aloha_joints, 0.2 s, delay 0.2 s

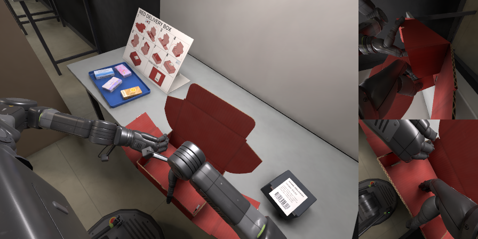R joints 68 23 -79 118 62 -96 62, 310 -19 43, -41 -22 -89, 78 42 -46, 96, tips 15 -11 123, 21 106 124, 4 105 125, -13 107 122, -28 104 102. L joints 17 57 -47 137 15 -37 -31, 392 123 61, 84 0 -54, -2 100 -3, 0, tips 14 -39 124, 21 -50 125, 5 -51 125, -12 -51 122, -28 -49 110. Torso joints 299. Base. Camera 148 -109 635, 52 36 -78, 68 -73 11
[0.301, 0.990, -0.815, 2.392, 0.270, -0.648, -0.533, 0.00, 0.014, -0.039, 0.124, 0.021, -0.050, 0.125, 0.005, -0.051, 0.125, -0.012, -0.051, 0.122, -0.028, -0.049, 0.110, 1.184, 0.405, -1.386, 2.067, 1.082, -1.682, 1.084, 1.00, 0.015, -0.011, 0.123, 0.021, 0.106, 0.124, 0.004, 0.105, 0.125, -0.013, 0.107, 0.122, -0.028, 0.104, 0.102, 0.299, 0.000, 0.000, 0.000]

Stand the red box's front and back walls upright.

[0.223, 0.974, -0.800, 2.382, 0.152, -0.602, -0.531, 0.00, 0.021, -0.075, 0.104, 0.019, -0.026, 0.113, 0.005, -0.042, 0.119, -0.012, -0.047, 0.120, -0.027, -0.049, 0.110, 1.174, 0.403, -1.396, 2.046, 1.094, -1.687, 1.079, 1.00, 0.016, -0.008, 0.123, 0.021, 0.106, 0.124, 0.001, 0.117, 0.124, -0.013, 0.107, 0.122, -0.028, 0.104, 0.102, 0.298, 0.000, 0.000, 0.000]
